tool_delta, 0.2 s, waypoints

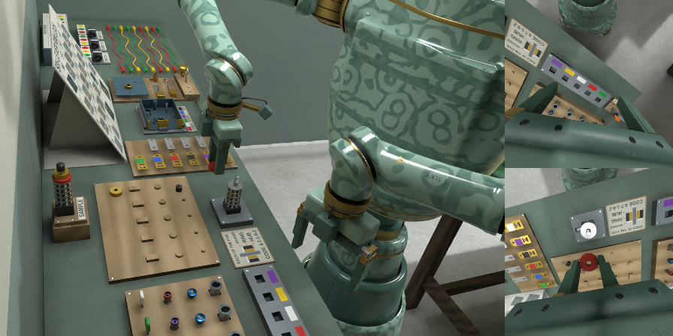R 6 556 818, -1 100 1, 36 1 -93, 33. L 203 543 547, 0 100 0, 69 0 -72, 110. Base. Camera 688, 8 56 82, 99 -15 0

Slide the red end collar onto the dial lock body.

R536507498500500500467 L500500500 B500500500
